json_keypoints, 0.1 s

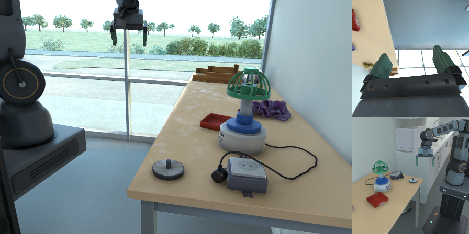R 399 -159 338, 31 13 -94, -38 92 0, 94. Base. Camera -441 -573 382, 91 25 -33, 28 -96 4
{"arm": {"points": [361.4, -174.6, 451.3, 421.0, -211.8, 338.6, 377.3, -106.6, 338.3]}, "base": [0.0, 0.0, 0.000]}

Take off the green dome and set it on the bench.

{"arm": {"points": [361.7, -175.6, 451.3, 421.1, -212.8, 338.5, 377.4, -107.5, 338.3]}, "base": [57.5, -2.2, -0.080]}
